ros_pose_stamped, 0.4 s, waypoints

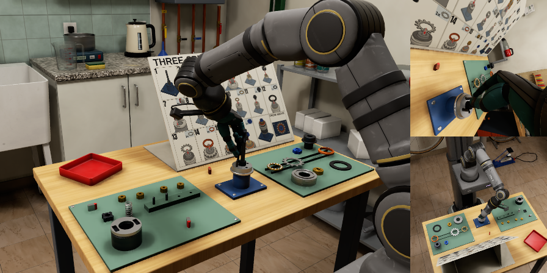R 501 -58 82, -31 -13 -94, 38 -92 1, 0, tips 13 32 104, 13 48 105, 5 37 60. Base. Camera -116 465 422, 77 -54 -36, -56 -83 3
pose: {position: {x: 0.5008, y: -0.0576, z: 0.0817}, orientation: {x: 0.966, y: 0.191, z: -0.169, w: 0.036}}
gripper: {position: 0.0000}
thumb: {thumb_x: 0.0130, thumb_y: 0.0319, thumb_z: 0.1041}
index: {index_x: 0.0134, index_y: 0.0479, index_z: 0.1052}
middle: {middle_x: 0.0053, middle_y: 0.0369, middle_z: 0.0599}
base: {forward: 0.0000, left: 0.0000, turn_left: 0.000}

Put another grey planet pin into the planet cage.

pose: {position: {x: 0.5008, y: -0.0580, z: 0.0772}, orientation: {x: 0.966, y: 0.191, z: -0.169, w: 0.036}}
gripper: {position: 0.0003}
thumb: {thumb_x: 0.0129, thumb_y: 0.0320, thumb_z: 0.1040}
index: {index_x: 0.0133, index_y: 0.0477, index_z: 0.1049}
middle: {middle_x: 0.0053, middle_y: 0.0369, middle_z: 0.0597}
base: {forward: 0.0001, left: 0.0001, turn_left: 0.000}
